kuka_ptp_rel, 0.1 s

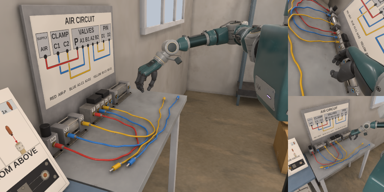R joints 68 94 -79 111 96 -37 -28, 473 -377 96, 16 -8 -98, 80 60 8, 22, tips 15 29 124, 24 65 126, 6 66 125, -10 40 66, -21 39 60. Torso joints 721. Base. Camera 356 611 454, 12 -92 -37, -99 -12 0

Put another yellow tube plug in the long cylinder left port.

PTP_REL {A1 -0.68, A2 1.53, A3 -0.18, A4 1.02, A5 -3.21, A6 0.72, A7 5.82}
